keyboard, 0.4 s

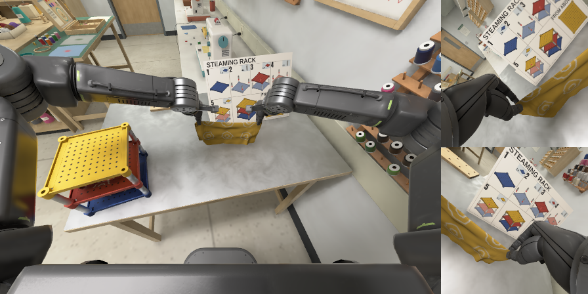R 143 402 434, 0 100 1, 0 -1 100, 0, tips 13 33 105, 14 44 106, 5 38 53, -8 36 47, -18 35 43. L -80 402 433, 0 100 1, 0 1 -100, 0, tips 14 -33 103, 14 -45 104, 6 -38 53, -9 -36 47, -18 -35 43. Base. Head 0 52. Camera 563, 0 79 61, 100 0 0

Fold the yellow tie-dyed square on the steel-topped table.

-
